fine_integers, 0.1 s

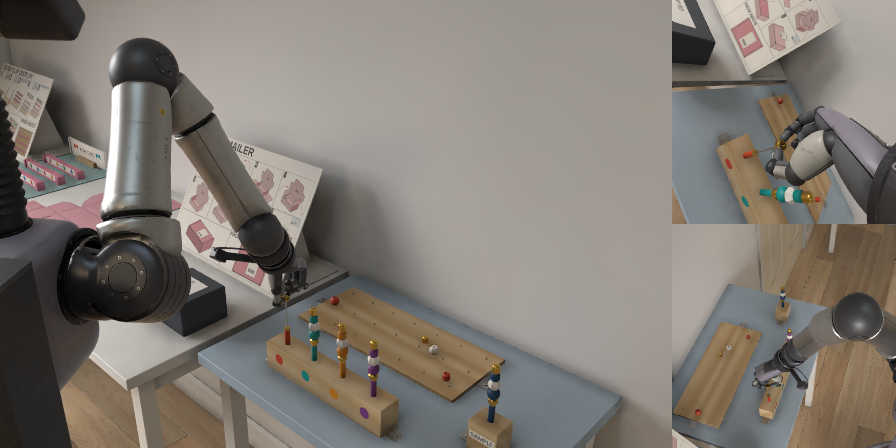R 398 -256 135, -1 0 -100, 97 -23 -1, 6, tips 14 24 90, 15 49 92, 5 36 59, -8 34 53. Base. Camera -625 -527 764, 90 16 -41, 17 -99 -1
39791,-25633,13535,-24555,-19494,59,559,1438,2444,9022,1527,4914,9166,531,3612,5941,-809,3372,5332,0,0,0

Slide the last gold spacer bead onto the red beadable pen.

39847,-25605,9977,-24557,-19497,64,434,1435,2459,9060,1543,4783,9111,525,3611,5930,-811,3373,5372,0,-4,-1
